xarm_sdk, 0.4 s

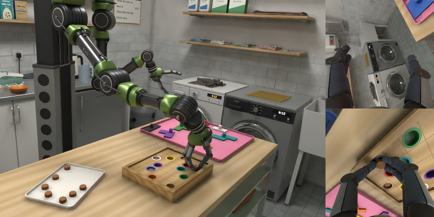R 708 -493 50, 0 1 -100, -91 -41 -1, 15, tips 0 -16 145, 12 14 146, -12 17 146. L 519 271 194, 88 16 -44, -44 -8 -90, 126, tips 0 75 145, 12 -74 147, -12 -74 147. Base. Camera 685 -1443 548, -12 95 -29, 99 15 7
right.set_servo_cartesian([707.7, -492.8, 50.4, -179.7, 0.2, -65.8])
right.set_gripper_position(99)
right.move_thumb(0.0, -16.2, 144.8)
right.move_index(11.5, 14.0, 146.1)
right.move_middle(-11.5, 17.1, 146.1)
left.set_servo_cartesian([519.2, 270.9, 193.6, -116.3, 0.0, -79.8])
left.set_gripper_position(850)
left.move_thumb(0.0, 75.2, 145.4)
left.move_index(11.5, -74.1, 146.5)
left.move_middle(-11.5, -74.1, 146.5)
base.move(0.0, 0.0, 0.0)

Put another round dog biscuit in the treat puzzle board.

right.set_servo_cartesian([705.9, -494.3, 64.1, -179.7, 0.2, -65.8])
right.set_gripper_position(285)
right.move_thumb(0.0, -31.3, 144.7)
right.move_index(11.5, 29.4, 146.1)
right.move_middle(-11.5, 28.6, 146.1)
left.set_servo_cartesian([519.1, 270.9, 193.7, -116.3, 0.0, -79.8])
